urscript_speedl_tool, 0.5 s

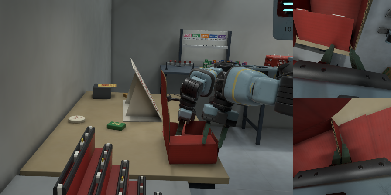R 152 460 1237, -21 98 4, 11 -1 99, 3. L 240 394 993, -19 98 -7, 98 19 -7, 45. Base. Camera 484, 1 24 97, 100 -4 0

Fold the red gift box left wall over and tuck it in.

speedl(in_tool([0.000, -0.001, 0.000, 0.00, 0.00, 0.00]), a=5) # right
rq_move(255) # right
speedl(in_tool([0.001, -0.002, -0.001, 0.00, 0.00, 0.00]), a=5) # left
rq_move(117) # left
set_base([0.000, 0.000, -0.002])
